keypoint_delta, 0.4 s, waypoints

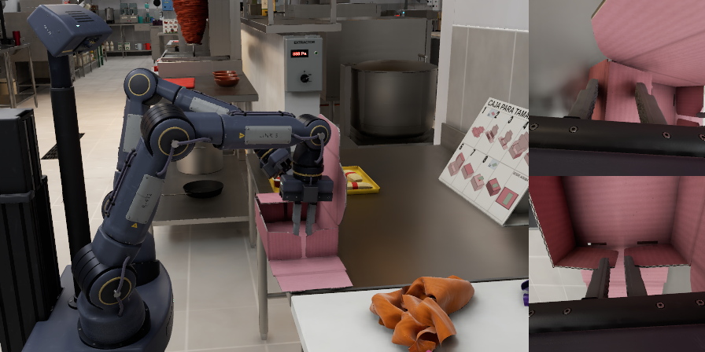R 76 491 1230, -8 100 -1, 98 9 16, 18. L 87 482 1473, 59 73 -34, 13 -50 -86, 46. Base. Camera 1366, -1 28 96, 100 2 0

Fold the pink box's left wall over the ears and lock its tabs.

R501507500495500500504501502 L507507462490545559489502565 B500500500
